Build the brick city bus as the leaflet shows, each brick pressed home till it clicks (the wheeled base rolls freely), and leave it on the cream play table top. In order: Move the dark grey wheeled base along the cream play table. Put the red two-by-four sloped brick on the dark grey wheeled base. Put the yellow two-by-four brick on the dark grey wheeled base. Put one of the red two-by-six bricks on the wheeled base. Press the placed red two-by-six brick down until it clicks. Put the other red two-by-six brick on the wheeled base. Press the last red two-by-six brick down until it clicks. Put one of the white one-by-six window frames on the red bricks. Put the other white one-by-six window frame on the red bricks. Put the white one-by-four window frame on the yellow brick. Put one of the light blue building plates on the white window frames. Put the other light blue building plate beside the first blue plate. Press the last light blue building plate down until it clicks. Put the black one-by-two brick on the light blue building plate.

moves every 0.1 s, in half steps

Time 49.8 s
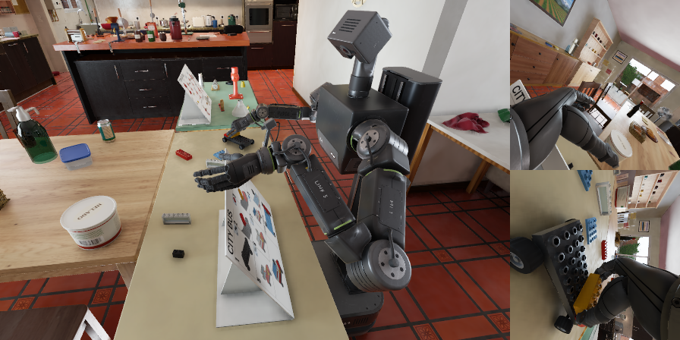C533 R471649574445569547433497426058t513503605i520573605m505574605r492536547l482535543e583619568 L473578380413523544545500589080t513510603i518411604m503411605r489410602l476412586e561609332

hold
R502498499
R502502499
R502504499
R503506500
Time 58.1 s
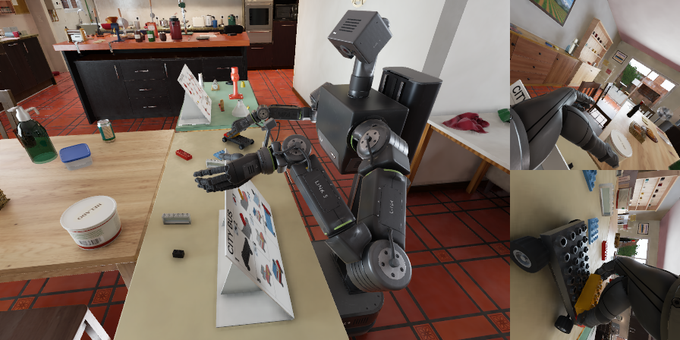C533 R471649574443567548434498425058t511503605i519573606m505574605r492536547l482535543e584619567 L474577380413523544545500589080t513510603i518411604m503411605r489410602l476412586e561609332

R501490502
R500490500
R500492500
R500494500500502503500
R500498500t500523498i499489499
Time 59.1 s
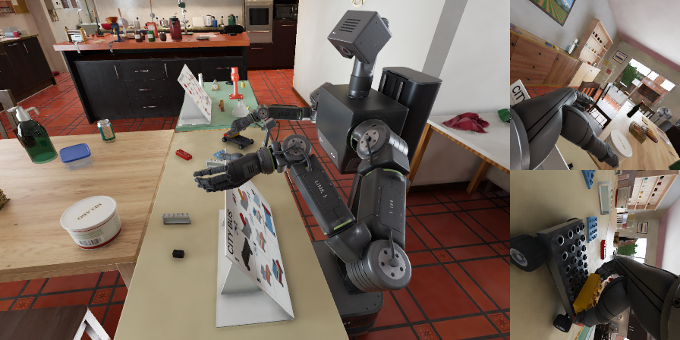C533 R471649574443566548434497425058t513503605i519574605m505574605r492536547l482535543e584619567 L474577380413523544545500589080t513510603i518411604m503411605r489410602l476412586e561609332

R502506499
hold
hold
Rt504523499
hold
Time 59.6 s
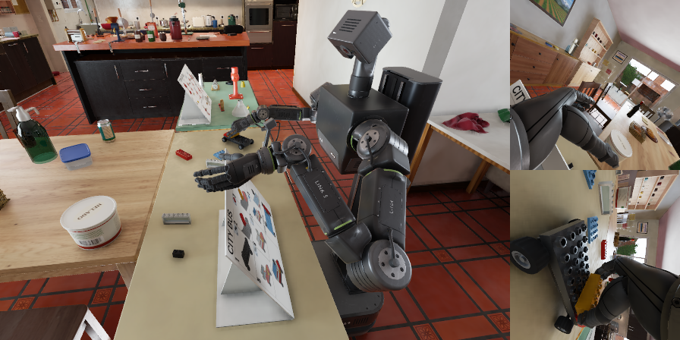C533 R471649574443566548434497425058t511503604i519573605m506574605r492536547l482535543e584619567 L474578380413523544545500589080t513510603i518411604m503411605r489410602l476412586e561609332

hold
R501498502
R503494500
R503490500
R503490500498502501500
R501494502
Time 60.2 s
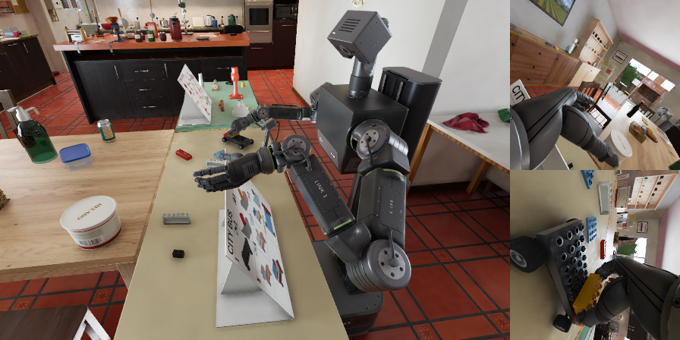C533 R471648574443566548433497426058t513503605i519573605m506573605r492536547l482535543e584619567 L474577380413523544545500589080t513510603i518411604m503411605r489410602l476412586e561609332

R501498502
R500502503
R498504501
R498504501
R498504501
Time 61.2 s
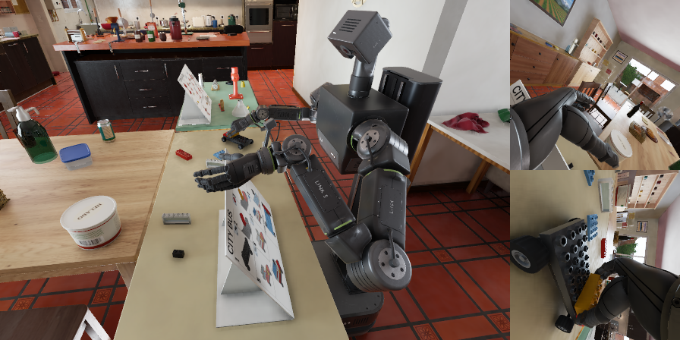C533 R470650575443566548433496426058t511503605i519573605m506574605r492536547l482535543e583619567 L474578380413523544545500589080t513510603i518411604m503411605r489410602l476412586e561609332

R503506500t504528497i500487499m499487498
R503510500t505533495i500485499m499484497
R503514500t505534495i499484499
R503516500t506534495
R501520502t507534495m500483497
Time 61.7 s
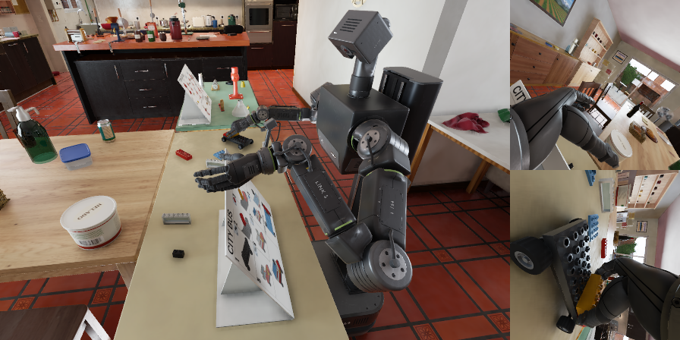C533 R470650575442566549433496426058t510503604i519573605m504574605r492536547l482535543e583619567 L474577379413523544545500589080t513510603i518411604m503411605r489410602l476412586e561609332

R501522502
R501524502
R501526502
Rt510534495
Rt506533495i500483499
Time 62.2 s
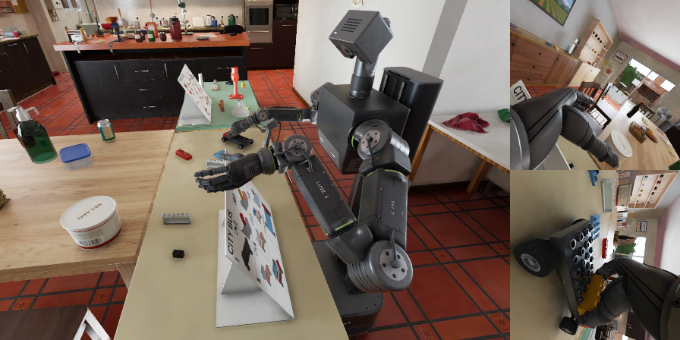C533 R470651575442565549433496426058t508503604i518573605m503574605r492536547l482535543e583620567 L474577379413523544545500589080t513510603i518411604m503411605r489410602l476412586e561609332

R500520503
hold
hold
hold
R501512502t506527498i500487499m501487498
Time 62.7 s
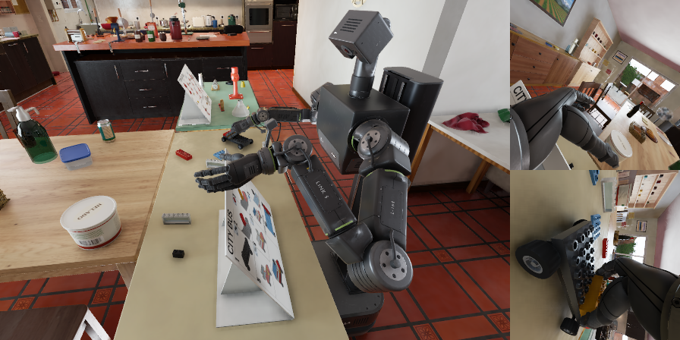C533 R470652575442565549433496426058t506503604i518573605m503574605r492536547l482535543e583620566 L474577379413523544545500589080t513510603i518411604m503411605r489410602l476412586e561609332

R501508502t502510501i500495500m501495500
R500506503t500499500i500501500m500501500
R500502503t500499500i500501500m500501500
R501496502t501499500i500502500m500502500
R503490500t501498500i500502500m500502500
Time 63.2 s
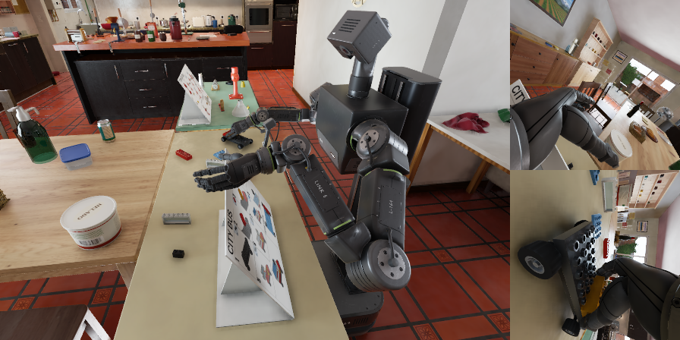C533 R470652575443566548433496426063t505500604i518575605m503576605r492536547l482535543e583620567 L473578380413523544545500589080t513510603i518411604m503411605r489410602l476412586e561609332

R502482499t501496500i500506500m500505500r500500501l500500501
R500472497t504495500i501507500m501506500r500500503l500498502
R494452492t505497501r500499503l501497503
R485434481499500498500t505499501i502502500r500498505l500499503
R460430458498500497500t504500501m501501500r500499504l500500502
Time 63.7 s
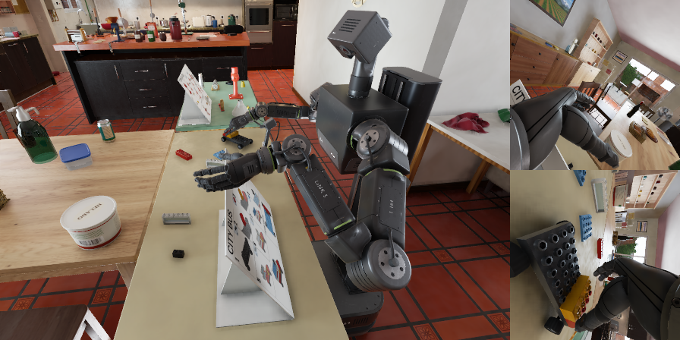C533 R468644573443567548433496426074t511496604i519582605m504582605r492534552l482533546e582618568 L474577380413523544545500589080t513510603i518411604m503411605r489410602l476412586e561609332

R435438431495500494500r500500503l500500502
R416454413494500492500r500500502e397484516
R407470405494498489500r500500502e383482509
R404482405494498489500l500500501e376488496
R403490406491498489500l500500501e373500479
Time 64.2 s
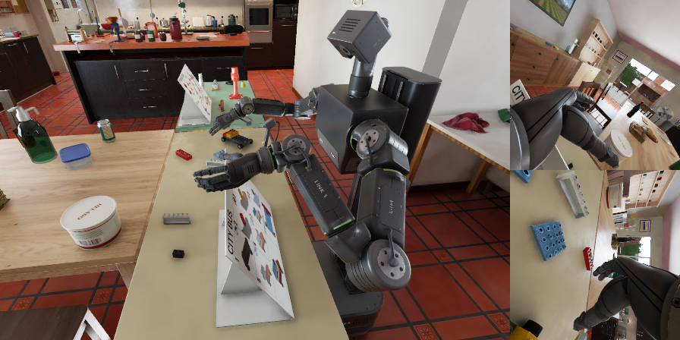C533 R452637557447572545433498426074t512496605i520582605m505582605r492534555l482533548e561615570 L473577380413523544545500589080t513510603i518411604m503411605r489410602l476412586e561609332

R400500405491500489500l500500501e370520456
R397506405491498489500l500500501e369532434
R394514405491498489500l501500501
R393520406493496490500
R398528417494496492500l501500501
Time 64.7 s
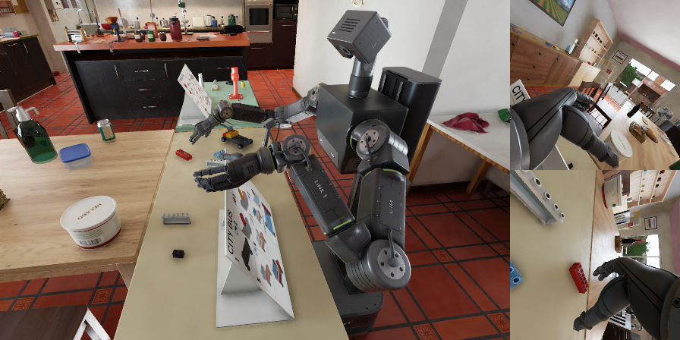C533 R429640537455579541433500426074t512496605i520582605m505582605r492534555l482533549e535620558 L473577380413523544545500589080t513510603i518411604m503411605r489410602l476412586e561609332

R407536431494496495500l500500501
R424542453495498496500
R442544474
R463536491499498498500
R477528500
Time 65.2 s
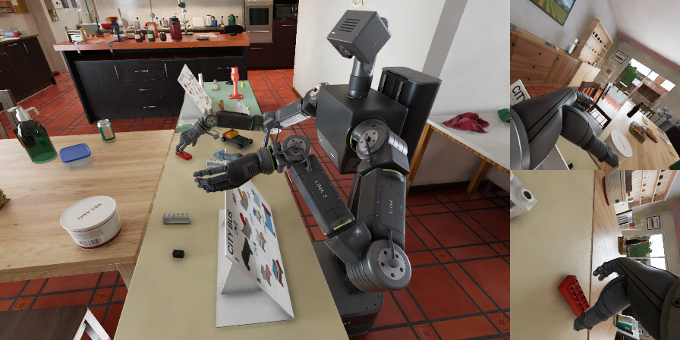C533 R415648529457582538434500425074t512496605i520582605m505582605r492534555l482533550e521621544 L473578380413523544545500589080t513510603i518411604m503411605r489410602l476412586e562609332

R490516503
R497508502
hold
hold
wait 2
R500502500t500504500i500494500m500494500
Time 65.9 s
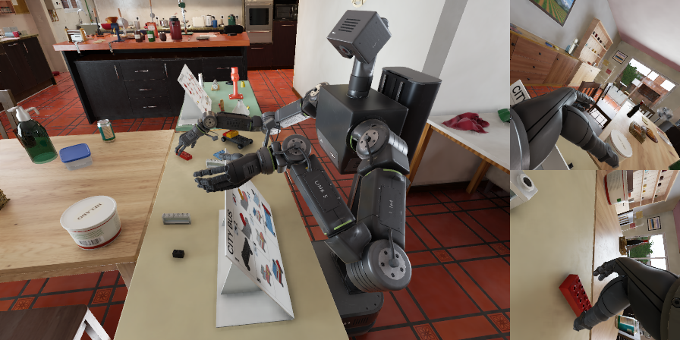C533 R414650530456582538434500425074t512496605i520582605m505582605r492534555l482533550e520621543 L474577380413523544545500589080t513510603i518411604m503411605r489410602l476412586e562609332

R497508502t500510500i500488500m500489500
R493516508t500510500i500488500m500488500
R490524510500502500500t500509499i500495500m500494500
R489528511t500503499i500496500m500495500
R487528513t500503500i500497500
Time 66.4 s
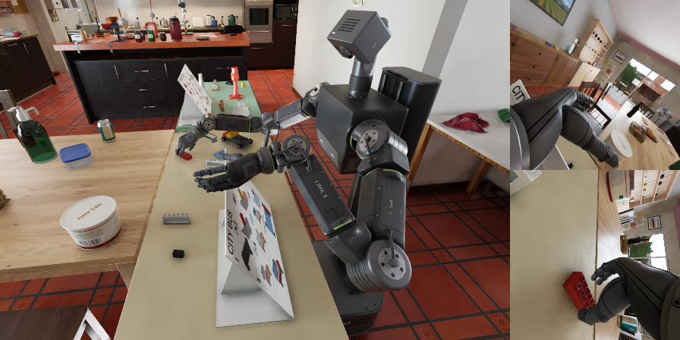C533 R412653531457582538434500425050t513508604i520570605m505571605r492534555l482533550e519621541 L474577380413523544545500589080t513510603i518411604m503411605r489410602l476412586e562609332

R489524511t500502500i500498500m500498500
R490520510t501513499i499494499m500494499r500500499l500500499
R495514506t500502500i500499500m500499500r500499500l501500500
R496508505t500509499i500495500m500495499r500500499l500500499
R500504503t500496500i500502500m500502500r500500501l500500501
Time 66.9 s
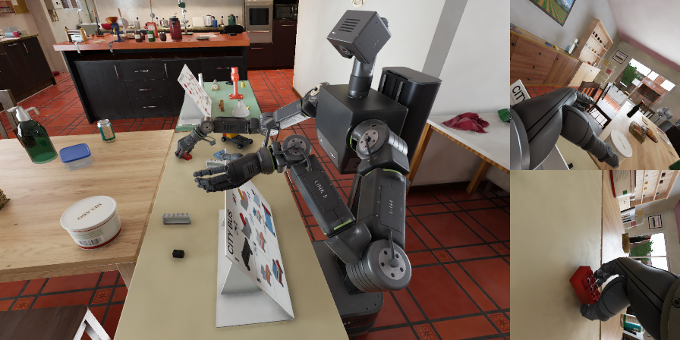C533 R410658533457582538434500425039t513514604i520566605m505566605r492534555l482533550e517621539 L474577380413523544545500589080t513510603i518411604m503411605r489410602l476412586e562609332

Ri500502500
hold
Ri501503501
hold
Ri501503501
Rt500505500i501496500m500496500
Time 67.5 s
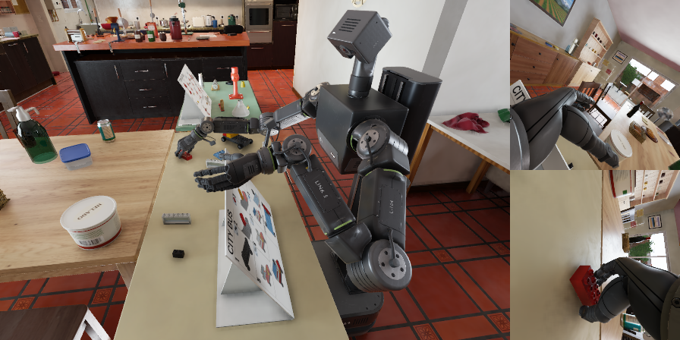C533 R410658533457582538434500425042t513512604i520566606m505567605r492534556l482533551e517621539 L474577380413523544545500589080t513510603i518411604m503411605r489410602l476412586e562609332

R500502500i500495500
R498502501i500494500m500496501
Rt500504501i500494500m500496501
Rt500503500i500494499m500496500
Rt500504501i501493500m500495500
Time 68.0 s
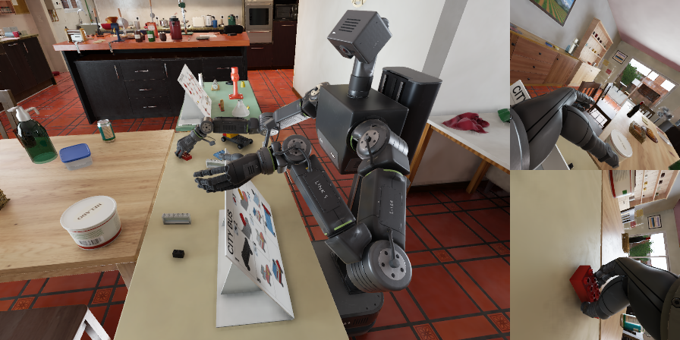C533 R410658533457582538434499425030t513518605i519561605m505561605r492534556l482533551e517621539 L474578379413523544545500589080t513510603i518411604m503411605r489410602l476412586e562609332

Rt500505500m500495500
Rt499500500m501500500
Rt500506499i500497499m500497499l500500499
Rt501515496i499492497m500493497r500500498l500500498
Rt502524492i499488496m499489495l501500498
Rt502524492m500488496r500500497l501500498
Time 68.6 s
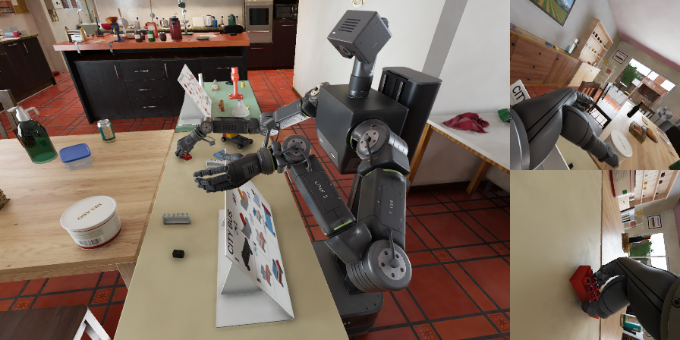C533 R410658533457582538434499425027t513520604i519559605m505559605r492534554l482533549e517621539 L474578380413523544545500589080t513510603i518411604m503411605r489410602l476412586e562609332

Rt502524492i499487497l501501498
Rm500488496r500500498
Rr500500498l500500498
Rr500500498l500500498
R504496502
R504486502r500500498l500500498
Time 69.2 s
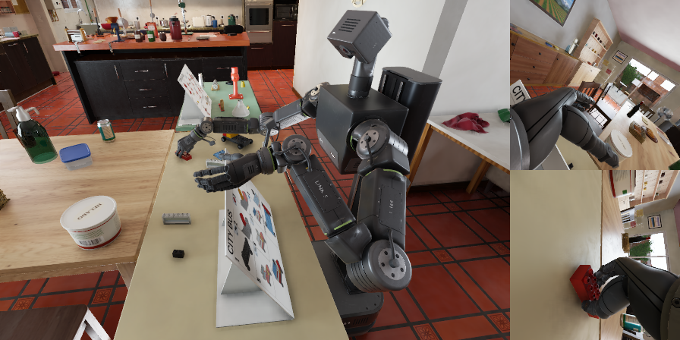C533 R410658533457582538434500425026t513520604i520559605m506559605r492534551l482534546e517621539 L474578380413523544545500589080t513510603i518411604m503411605r489410602l476412586e562609332

R509468506
R523446510t501516496i499490498m499491497r500500498l500500498
R547432519r500501498
R576430533l500501499
R600436545t502519494i499489497m500490497
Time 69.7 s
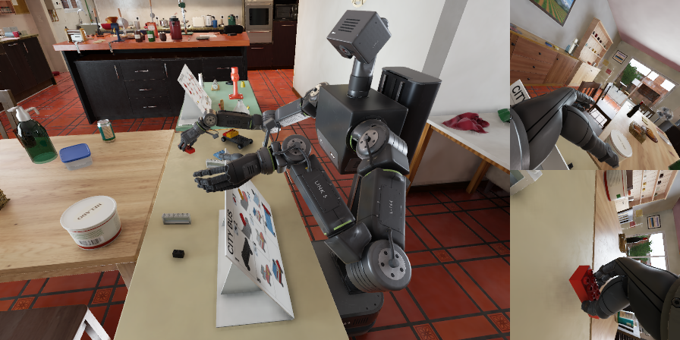C533 R416648536457582538433500425027t513519605i520558606m505559605r492535548l482534543e522620547 L473578380413523544545500589080t513510603i518411604m503411605r489410602l476412586e562609332

R615444551t502522493m500489496r499501499
R624454554t502524492i499487496m500488496l500501499
R627462554
R630468554r500501499e620454584
R630474554e623448572
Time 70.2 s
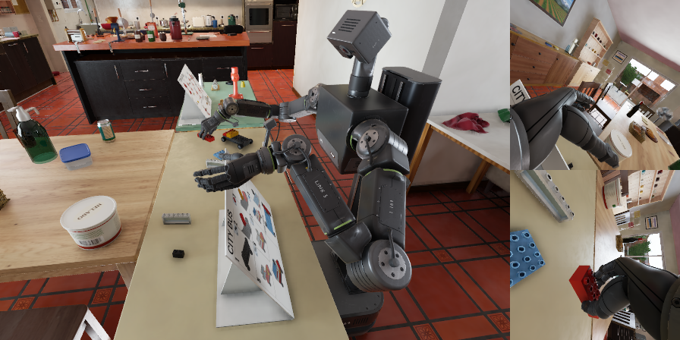C533 R441639548456581538433499426026t513520604i520558605m506558605r491536547l482535542e545615566 L474577380413523544545500589080t513510603i518411604m503411605r489410602l476412586e562609332

R630478552e627458554
R629484550e625486528
R629490553
R629498557
R625508558
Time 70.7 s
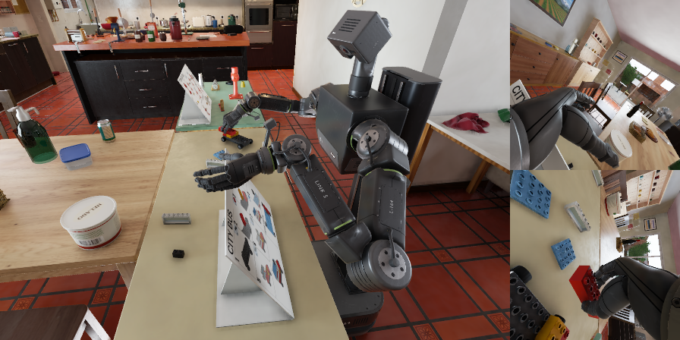C533 R467636558456582537434499425026t513520604i520558605m506559605r491536547l482535542e571614571 L474577380413523544545500589080t513510603i518411604m503411605r489410602l476412586e562609332

R615522555
R594534544t503524492
R566546530
R539548518
R519540508t503521494i498490497m499490497
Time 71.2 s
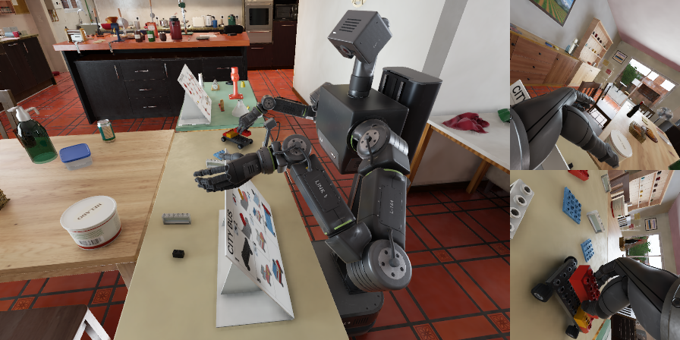C533 R484643567457582538434499425026t514520604i520558605m506558605r491536547l482535542e589620565 L474577380413523544545500589080t513510603i518411604m503411605r489410602l476412586e561609332

R508526504t502517495i498491497m499492497
hold
R503504500i499491498
hold
hold
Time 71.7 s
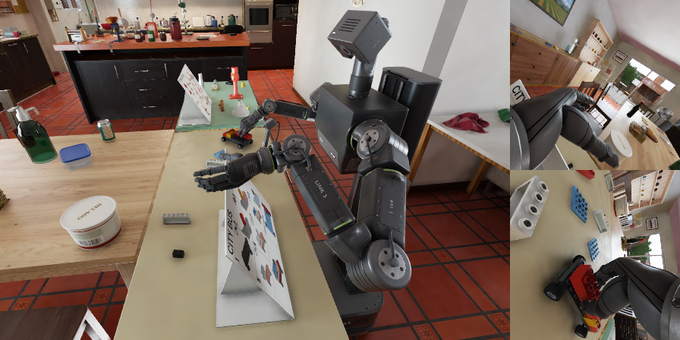C533 R485646567457582538433500425027t515519604i519559605m505558605r491536547l482535542e590621564 L474577380413523544545500589080t513510603i518411604m503411605r489410602l476412586e561609332

R500500500502500499500
R498502501
R497502502503498498500t500518496
R498504504504498499500
R500504503504498499500
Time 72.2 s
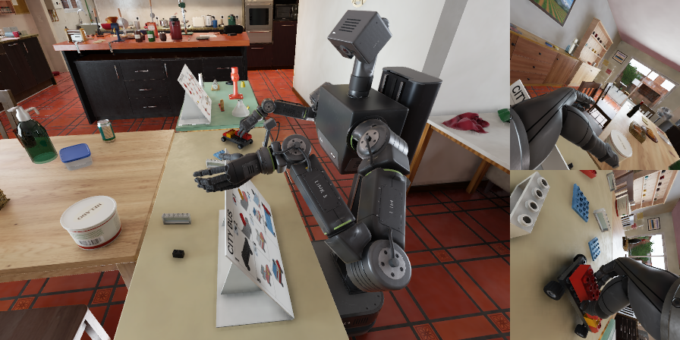C533 R484647568458582539434502425027t514519605i519559605m505558605r491536547l482535542e589621564 L473577380413523544545500589080t513510603i518411604m503411605r489410602l476412586e561609332

R500504503504498499500
R498504501
R497504502
R497506502
R500506503
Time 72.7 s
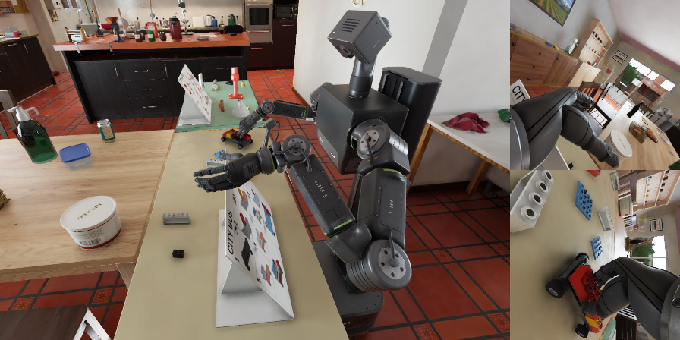C533 R483648568458581540435503424027t514519605i519559605m505558605r491536547l482535542e588621565 L474577380413523544545500589080t513510603i518411604m503411605r489410602l476412586e561609332

R500504503t499518495
R501504502
hold
Rt500520494i500490497
R500502500t500522493i500488497m500490497
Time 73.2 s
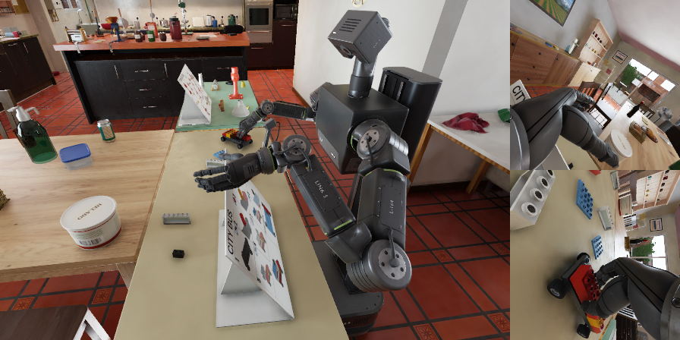C533 R483649569457581540434503425026t514519605i519558605m505558605r491536547l482535542e588621565 L474577380413523544545500589080t513510603i518411604m503411605r489410602l476412586e561609332

Rt501525492i499487497
Rm500489496
hold
hold
R503506500t501528490i499486496m500488496
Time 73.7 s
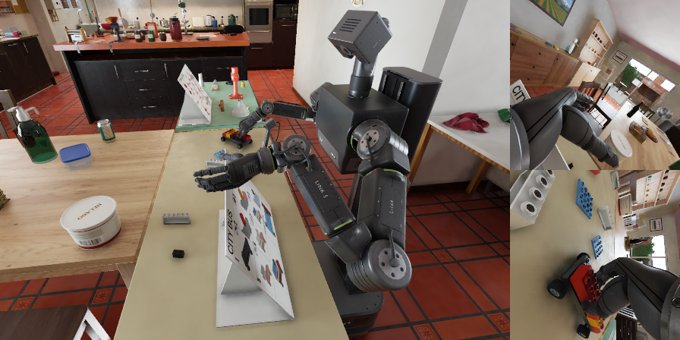C533 R483649569457581540434503425026t514519605i519558605m505558605r491536547l482535542e588621565 L474577380413523544545500589080t513510603i518411604m503411605r489410602l476412586e561609332

R503510500t501530488i499485495m500486495
R503514500498500501500t502531488
R501518502i499484495m499486494
R501520502
R501524502499498498500
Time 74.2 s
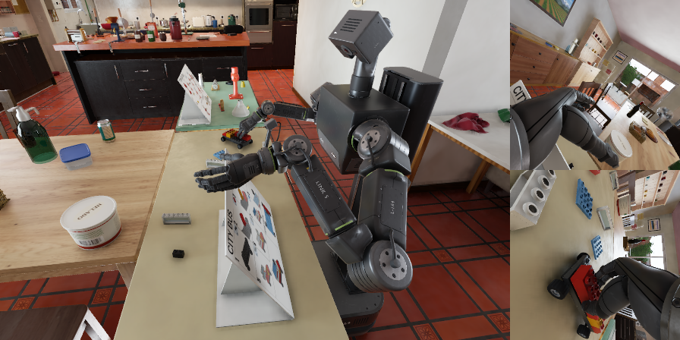C533 R483649568456580540434502425025t513519605i519557605m505558605r491536547l482535542e589621564 L474577379413523544545500589080t513510603i518411604m503411605r489410602l476412586e561609332

R500528503
R500530503499498498500
R500534503498500497500
R498536504498500497500
R499536506
